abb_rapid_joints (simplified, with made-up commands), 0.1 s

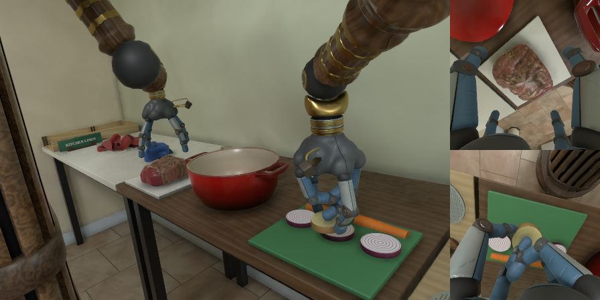R joints 78 54 -131 108 40 -70 -10, 441 -293 93, 1 0 -100, 46 89 0, 69, tips 0 -37 177, -25 0 114, 0 52 179, 6 0 165. L joints -56 32 114 108 -29 -93 40, 441 436 145, 0 0 -100, 23 -97 0, 195, tips 0 110 179, 110 0 179, 0 -110 179, -110 0 179. Torso joints 649. Base. Camera -51 -647 416, 56 79 -26, 79 -60 -11
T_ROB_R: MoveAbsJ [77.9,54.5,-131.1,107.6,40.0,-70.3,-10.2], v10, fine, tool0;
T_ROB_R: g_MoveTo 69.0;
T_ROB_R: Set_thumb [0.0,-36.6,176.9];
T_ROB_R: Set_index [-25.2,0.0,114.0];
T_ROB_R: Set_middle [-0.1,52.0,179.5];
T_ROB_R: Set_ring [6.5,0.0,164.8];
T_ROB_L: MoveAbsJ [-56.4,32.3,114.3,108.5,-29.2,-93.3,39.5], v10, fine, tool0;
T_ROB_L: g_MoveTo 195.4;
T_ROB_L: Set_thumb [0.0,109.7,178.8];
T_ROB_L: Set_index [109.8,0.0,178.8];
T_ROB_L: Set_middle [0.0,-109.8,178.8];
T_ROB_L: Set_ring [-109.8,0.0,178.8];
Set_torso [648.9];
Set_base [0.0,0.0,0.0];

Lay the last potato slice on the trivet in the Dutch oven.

T_ROB_R: MoveAbsJ [72.3,54.1,-128.2,110.4,40.8,-74.4,-10.3], v400, fine, tool0;
T_ROB_R: g_MoveTo 54.4;
T_ROB_R: Set_thumb [0.0,-30.3,174.5];
T_ROB_R: Set_index [-25.5,0.0,113.5];
T_ROB_R: Set_middle [0.0,42.0,177.3];
T_ROB_R: Set_ring [6.9,0.0,164.6];
T_ROB_L: MoveAbsJ [-56.5,32.3,114.3,108.5,-29.2,-93.3,39.5], v10, fine, tool0;
Set_base [0.0,-0.1,0.0];
